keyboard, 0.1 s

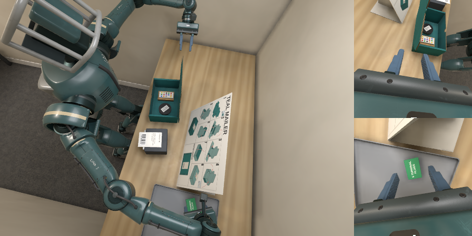R 110 789 -71, -5 96 27, 98 1 18, 66. L 75 660 700, -6 65 -75, -100 -1 8, 40. Base. Camera 1655, 4 92 40, 100 -4 0

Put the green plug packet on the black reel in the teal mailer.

R> a1 f13
